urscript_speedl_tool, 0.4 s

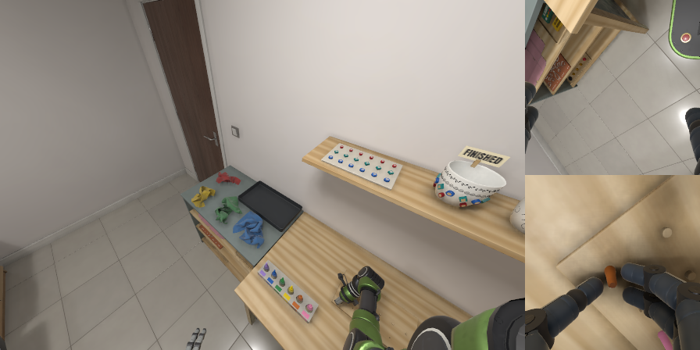R 401 1029 259, 9 100 3, 94 -10 32, 16, tips 0 -17 145, 12 16 146, -12 16 146. L -217 833 43, 3 88 48, -4 48 -88, 126, tips 0 75 145, 12 -74 147, -12 -74 147. Base. Camera 1845, 0 65 76, 100 0 0

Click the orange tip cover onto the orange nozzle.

speedl(in_tool([0.000, 0.000, 0.000, 0.00, 0.00, 0.00]), a=5) # right
rq_move(254) # right
set_thumb([0.000, 0.016, 0.000]) # right
set_index([0.000, -0.015, 0.000]) # right
set_middle([0.000, -0.014, 0.000]) # right
speedl(in_tool([0.000, 0.000, 0.000, 0.00, 0.00, 0.00]), a=5) # left
rq_move(0) # left
set_thumb([0.000, 0.000, 0.000]) # left
set_index([0.000, 0.000, 0.000]) # left
set_middle([0.000, 0.000, 0.000]) # left
set_base([0.000, 0.000, 0.000])
